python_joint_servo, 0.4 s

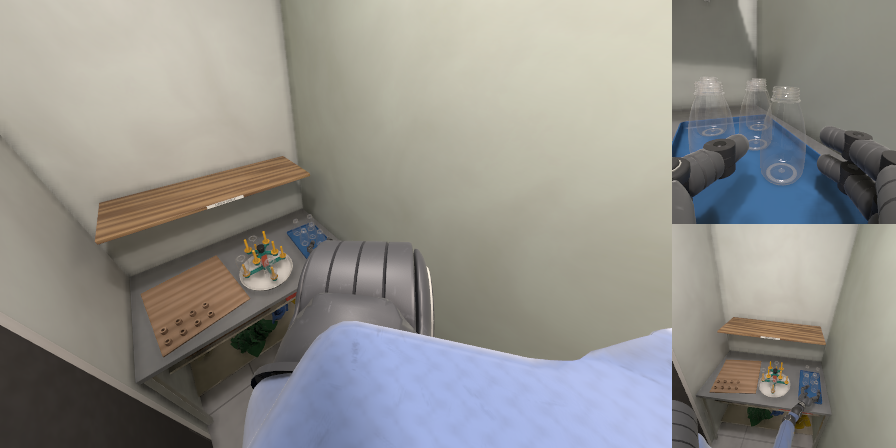R joints -10 12 46 76 23 2 110, 381 -1029 843, 33 -94 -6, -94 -33 -1, 69, tips 0 -47 177, 15 45 178, -15 45 178. Torso joints 931. Base. Head -77 38. Camera 71 -92 1760, 18 -77 -62, -97 -23 0
arm.servo_j([-0.175, 0.209, 0.803, 1.324, 0.409, 0.030, 1.914])
arm.gripper.move(0.069)
arm.move_thumb(0.000, -0.047, 0.177)
arm.move_index(0.015, 0.045, 0.178)
arm.move_middle(-0.015, 0.045, 0.178)
torso.move(0.931)
base.move(0.000, 0.000, 0.000)
head.move(-1.343, 0.663)

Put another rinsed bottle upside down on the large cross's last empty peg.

arm.servo_j([-0.127, 0.268, 0.819, 1.229, 0.388, 0.047, 1.921])
arm.move_middle(-0.015, 0.046, 0.178)
head.move(-1.342, 0.663)
